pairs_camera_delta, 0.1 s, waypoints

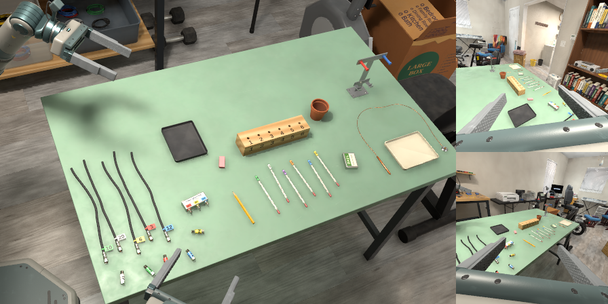R -50 255 1076, 34 -48 81, 90 40 -14, 128. L -295 -241 1344, 89 42 18, -12 59 -80, 128. Camera 2071, 11 -59 -80

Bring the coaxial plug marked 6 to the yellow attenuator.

R: position x=-4 y=-19 z=+33 rotation rx=-6.8 ry=-4.0 rz=-16.3 | L: position x=+36 y=+89 z=-18 rotation rx=+6.0 ry=+2.2 rz=+11.2
